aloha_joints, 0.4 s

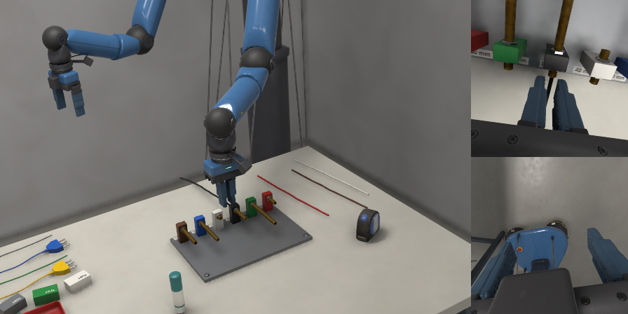R joints -1 25 87 0 -112 1, 577 -208 1046, 0 0 -100, 0 -100 0, 94. L joints 23 23 66 0 -89 -132, 533 411 908, 0 0 -100, 95 -32 0, 14. Torso joints 831. Base. Camera 1484 1404 1731, -63 -63 -45, -68 73 -8
[0.408, 0.403, 1.146, 0.003, -1.548, -2.300, 0.15, -0.015, 0.443, 1.519, 0.000, -1.962, 0.015, 1.00, 0.831, 0.000, 0.000, 0.000]

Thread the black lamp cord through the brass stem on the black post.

[0.331, 0.306, 1.267, -0.057, -1.528, -2.230, 0.26, -0.014, 0.442, 1.522, 0.000, -1.963, 0.014, 1.00, 0.831, 0.000, 0.000, 0.000]
